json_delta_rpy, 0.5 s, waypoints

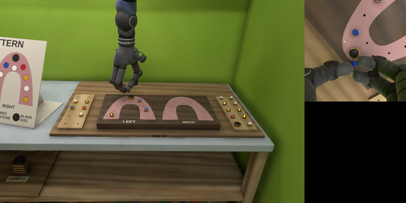R 780 -27 75, 1 0 -100, -96 27 -1, 4, tips 0 -16 159, 15 13 160, -15 7 160. Base. Camera 10 -442 484, 82 33 -47, 39 -92 4

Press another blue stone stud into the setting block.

{"arm": {"position": {"x": 30.2, "y": -118.8, "z": -0.1}, "grip": 0.00, "thumb": {"thumb_x": 0.0, "thumb_y": 1.5, "thumb_z": -1.0}, "index": {"index_x": 0.0, "index_y": -1.9, "index_z": -1.2}, "middle": {"middle_x": 0.0, "middle_y": 0.2, "middle_z": 0.3}}}
